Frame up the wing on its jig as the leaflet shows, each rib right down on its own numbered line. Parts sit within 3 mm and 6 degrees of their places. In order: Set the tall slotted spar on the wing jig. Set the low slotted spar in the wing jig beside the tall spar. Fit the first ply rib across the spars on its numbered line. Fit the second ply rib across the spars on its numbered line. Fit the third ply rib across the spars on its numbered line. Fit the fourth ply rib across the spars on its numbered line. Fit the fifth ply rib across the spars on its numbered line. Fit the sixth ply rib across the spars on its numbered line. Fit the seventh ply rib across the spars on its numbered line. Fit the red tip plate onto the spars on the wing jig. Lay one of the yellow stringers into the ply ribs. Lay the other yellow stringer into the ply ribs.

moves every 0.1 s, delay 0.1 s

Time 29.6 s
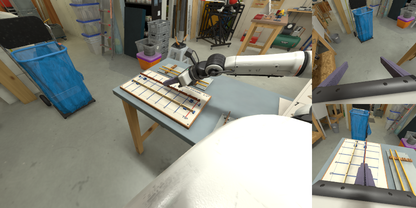C545 R510592381439563548562500579003e613530311 L360568251460567563584500554128e399551140 E462545

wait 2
R500500500
hold
R501501499500500499500
R502503499499500499500
R502504500499500499500
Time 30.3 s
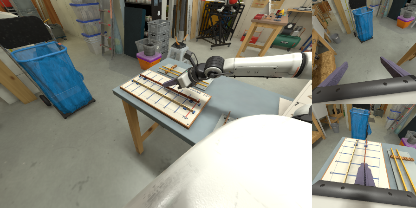C545 R509594381439564547562500579003e613530312 L360568251460567563584500554128e399551140 E462545

R501504500499500499500
R500504500
hold
R498501501
R497501502
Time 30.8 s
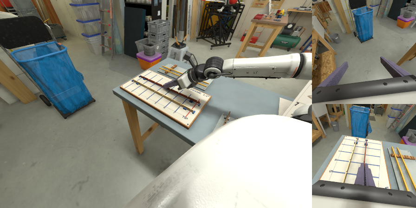C545 R510595381440565547562500579003e612531312 L360568251460567563584500554128e399551140 E462545

R498501501
R500502500501500501500
R500503500
R500502500501500501500
R500501500
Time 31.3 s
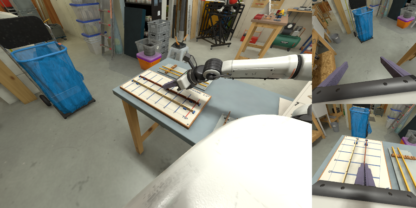C545 R509596381440564547562500579003e612531313 L360568251460567563584500554128e399551140 E462545

hold
hold
R500500500500500500517
hold
hold
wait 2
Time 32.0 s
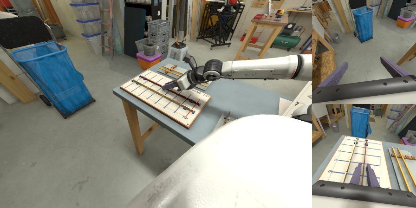C545 R509597381439564547562500579020e612531312 L360568251460567563584500554128e399551140 E462545

hold
R500494500
R499482499
R492471492500498500500
R482467480500495500500
R474467472499494499500
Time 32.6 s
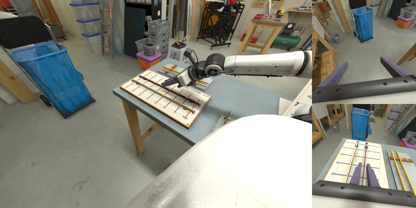C545 R508589379439564547561500580020e613530311 L360568251460567563584500554128e399551140 E462545

R471468469499493499500
R469468467499492499500
R469469466499492499500
R469470467499492499500
R470470469499493499500
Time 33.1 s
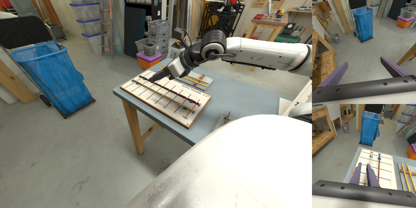C545 R493571362435566537549500587020e609535317 L360568251460567563584500554128e399551140 E462545

R476480474500494499500
R483496482500495499500
R490504490
hold
R500501499
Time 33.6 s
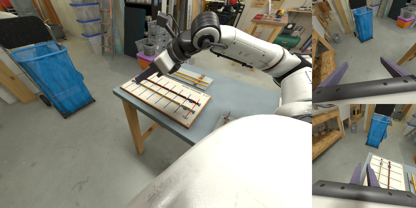C545 R481564349433567531541499591020e598543326 L360568251460567563584500554128e399551140 E462545

hold
hold
B500500498
B500500494
B499500487
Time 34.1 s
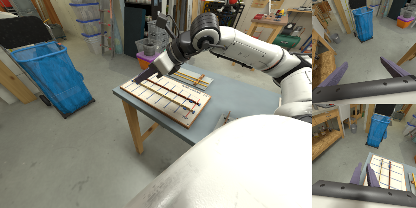C545 R481564349432567530541500591020e598542326 L360568251460567563584500554128e398551140 E462545

B498500479
B497500471
R501500500 L501500501 B497500464
B496500458
B495500452
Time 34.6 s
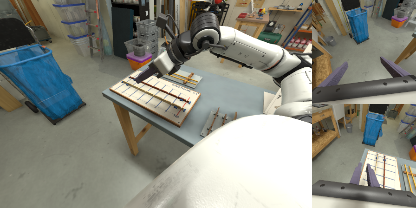C545 R482564349432567531541500591020e598542326 L360568251460567563584500554128e399551140 E462545

L500499500 B495500447
B495501441
R500501501 L500500501 B494501436
B494500432
R501500500 B493500428
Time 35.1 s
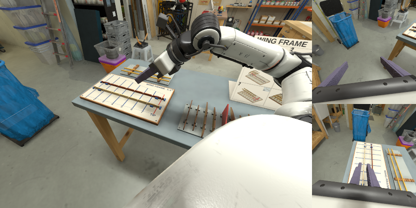C545 R482564349432567530541500591020e599542326 L360568251460567562584500554128e398550140 E462545

B493500425
B493501423
L500500500 B493501421
R500500500 B493501419
B492500418
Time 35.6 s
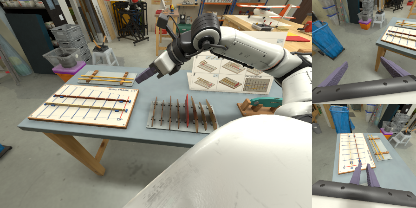C545 R482564349432567530541500591020e599542326 L360568251460567562584500554128e398550140 E462545

B492500418
B493501419
B493501421
B493500423
B493500425
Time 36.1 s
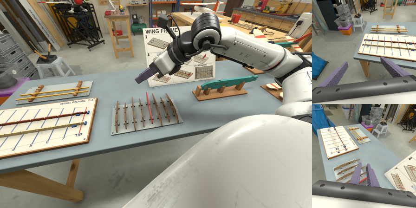C545 R482564349432567530541500591020e599542325 L360568251460567562584500554128e398550140 E462545

B493501429
B494501433
B494500437
L500500500 B495500441
R500500500 B495500446
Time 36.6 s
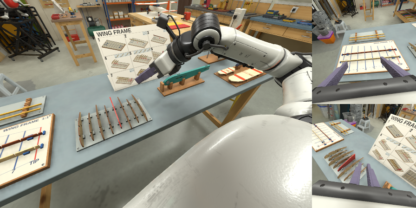C545 R482564349432567530541500591020e599542326 L360568251460567562584500554128e398550140 E462545

B496500453
B496500459
L500500499 B497500465
R499500500 B497500472
B498500480
